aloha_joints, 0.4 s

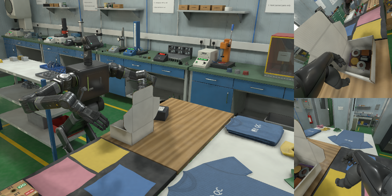R joints 77 70 -60 90 105 -56 19, 545 -321 1040, 0 55 -83, 99 10 7, 58, tips 15 10 124, 21 83 126, 4 83 125, -13 84 121, -27 86 109. L joints 67 44 -52 120 67 -76 21, 453 96 987, 6 -6 -100, -71 70 -8, 44, tips 15 -17 124, 24 -76 126, 6 -76 125, -10 -40 66, -22 -39 60. Torso joints 266. Base. Camera 1515 -1077 1659, -61 71 -36, 76 65 1
[1.176, 0.770, -0.908, 2.093, 1.166, -1.329, 0.373, 0.46, 0.015, -0.017, 0.124, 0.024, -0.076, 0.126, 0.006, -0.076, 0.125, -0.010, -0.040, 0.066, -0.022, -0.039, 0.060, 1.338, 1.215, -1.044, 1.572, 1.825, -0.984, 0.327, 0.61, 0.015, 0.010, 0.124, 0.021, 0.083, 0.126, 0.004, 0.083, 0.125, -0.013, 0.084, 0.121, -0.027, 0.086, 0.109, 0.266, 0.000, 0.000, 0.000]

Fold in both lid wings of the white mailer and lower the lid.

[1.175, 0.771, -0.908, 2.094, 1.165, -1.329, 0.373, 0.46, 0.015, -0.017, 0.124, 0.024, -0.076, 0.126, 0.006, -0.076, 0.125, -0.010, -0.040, 0.066, -0.021, -0.039, 0.060, 1.100, 0.979, -0.780, 1.363, 2.013, -0.954, 0.337, 0.61, 0.015, 0.009, 0.124, 0.021, 0.083, 0.126, 0.003, 0.084, 0.125, -0.013, 0.083, 0.121, -0.028, 0.086, 0.109, 0.266, 0.000, 0.000, 0.001]
